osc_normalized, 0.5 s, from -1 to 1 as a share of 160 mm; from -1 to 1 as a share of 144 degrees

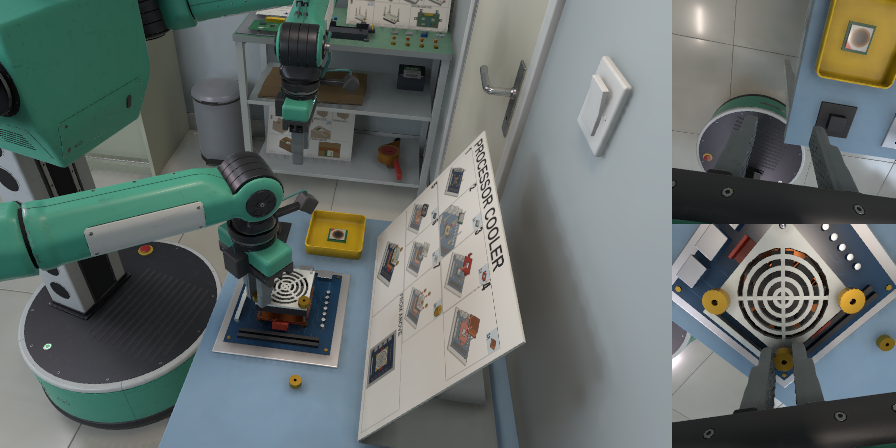R 627 -243 78, 0 -1 -100, 94 -35 0, 16. L 552 72 139, 0 -1 -100, 25 -97 1, 48. Camera 909 -685 675, -26 71 -66, 93 37 4

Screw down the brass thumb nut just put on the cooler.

[0.003, 0.000, 0.004, 0.001, 0.003, 0.249, 0.51, 0.002, -0.001, -0.001, 0.000, 0.000, 0.000, 0.12]
